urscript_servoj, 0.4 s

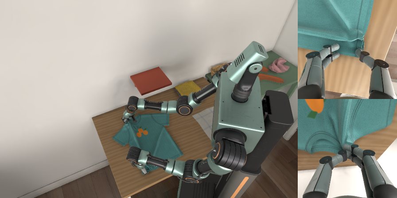R joints 36 -11 55 -15 -75 -43, 669 -154 63, 31 -7 -95, 62 77 14, 0, tips 0 3 140, 12 -3 142, -12 -2 143. L joints 14 -8 85 3 -103 -42, 473 138 26, -8 -19 -98, -71 70 -8, 40, tips 0 29 146, 12 -28 147, -12 -28 147. Torso joints 771. Base. Camera 242 697 1297, 20 -65 -74, -97 -26 -3
servoj([0.6337, -0.1921, 0.9682, -0.2634, -1.3047, -0.7452]) # right
rq_move(255) # right
set_thumb([0.000, 0.003, 0.140]) # right
set_index([0.012, -0.003, 0.142]) # right
set_middle([-0.012, -0.002, 0.143]) # right
servoj([0.2389, -0.1432, 1.4795, 0.0601, -1.7961, -0.7386]) # left
rq_move(174) # left
set_thumb([0.000, 0.029, 0.146]) # left
set_index([0.012, -0.028, 0.147]) # left
set_middle([-0.012, -0.028, 0.147]) # left
set_torso([0.771])
set_base([0.000, 0.000, 0.0000])

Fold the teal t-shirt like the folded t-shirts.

set_thumb([0.000, 0.023, 0.126]) # right
set_index([0.012, -0.017, 0.133]) # right
set_middle([-0.012, -0.020, 0.133]) # right
servoj([0.2369, -0.1440, 1.4585, 0.0591, -1.7735, -0.7396]) # left
